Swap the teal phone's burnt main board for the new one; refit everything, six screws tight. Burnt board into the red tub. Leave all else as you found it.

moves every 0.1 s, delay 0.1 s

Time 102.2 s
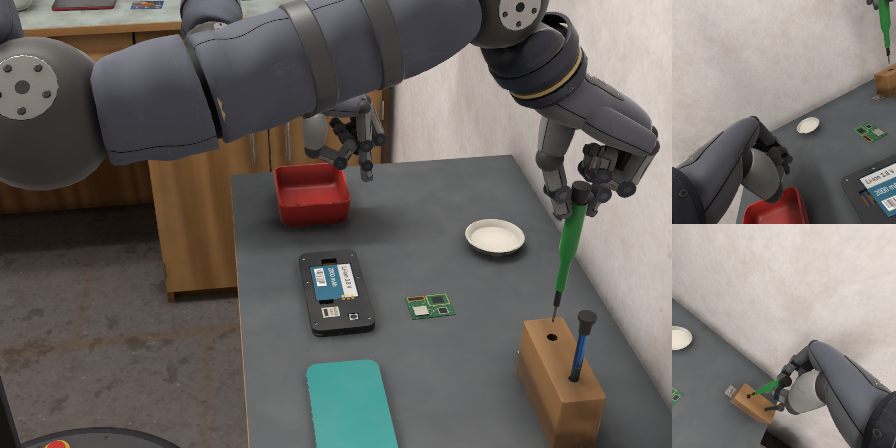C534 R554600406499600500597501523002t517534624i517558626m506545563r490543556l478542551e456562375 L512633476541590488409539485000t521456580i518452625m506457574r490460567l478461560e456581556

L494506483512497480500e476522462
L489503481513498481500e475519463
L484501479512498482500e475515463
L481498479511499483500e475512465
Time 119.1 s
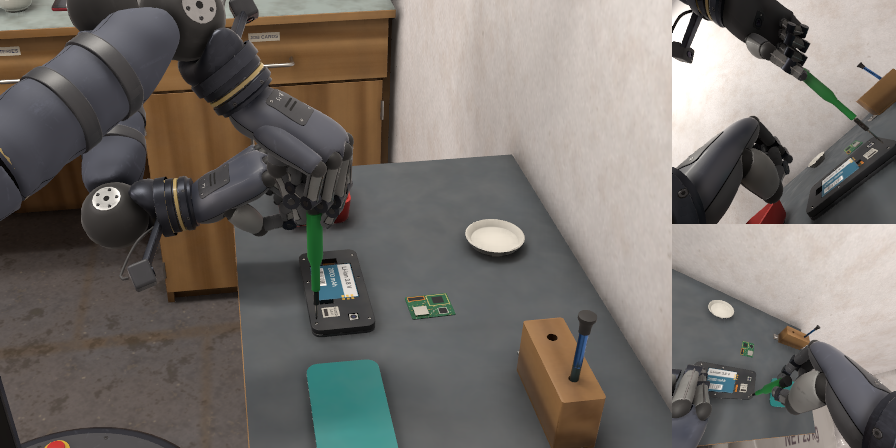C534 R498616427502600499597498475002t517534624i517558626m506545563r490543556l478542551e421583373 L498634456585549518449586507000t521456580i518452625m506457574r490460567l478461560e431597521

R500502500
hold
hold
hold
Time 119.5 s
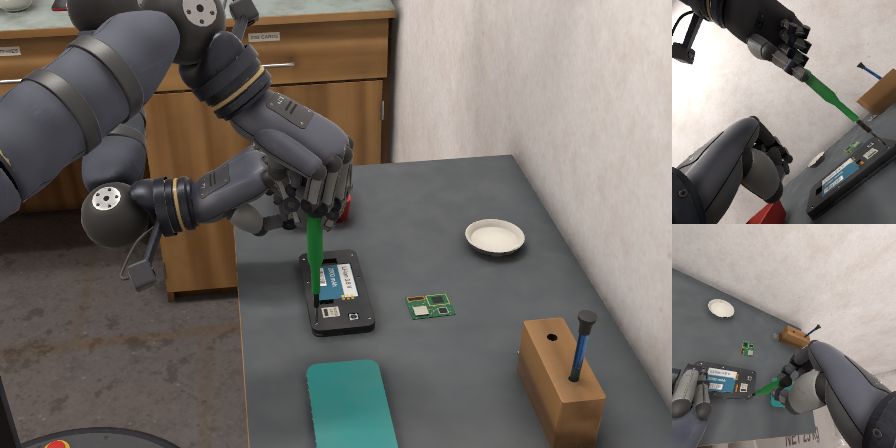C534 R498616427502600499597498475002t517534624i517558626m506545563r490543556l478542551e420583373 L498634456585549518449586507000t521456580i518452625m506457574r490460567l478461560e431597521

R500498500
R500497500
hold
R500500500
R500502500
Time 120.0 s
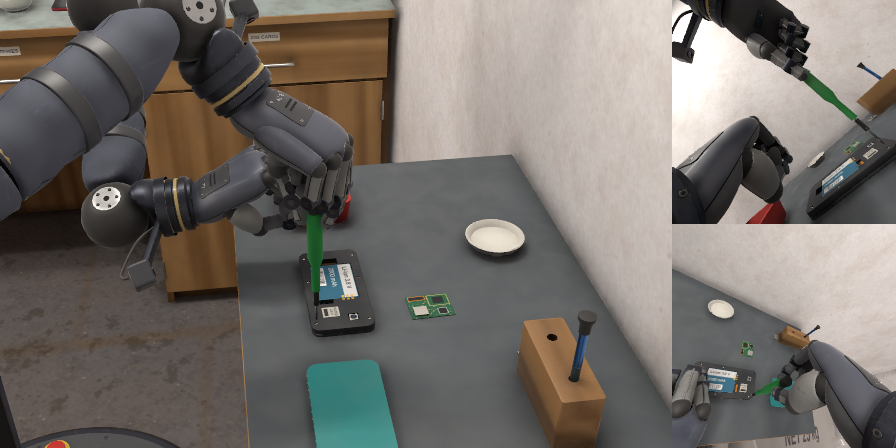C534 R498616427502600499597498475002t517534624i517558626m506545563r490543556l478542551e421583373 L498634456585549518449586507000t521456580i518452625m506457574r490460567l478461560e431597521

hold
R500501501
hold
hold
